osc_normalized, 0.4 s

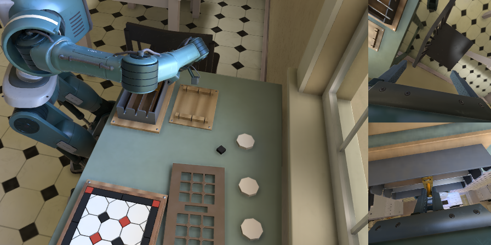R 351 -139 891, -69 16 -71, -22 -98 0, 12. L 515 195 1063, 0 0 -100, 0 100 0, 110. Base. Camera 318 -991 1658, 12 64 -76, 99 -13 4

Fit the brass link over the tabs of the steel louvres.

[-0.001, 0.000, -0.034, -0.003, -0.008, 0.000, 1.00, 0.000, 0.000, 0.000, 0.000, 0.000, 0.000, -1.00, 0.000, 0.000, 0.000]
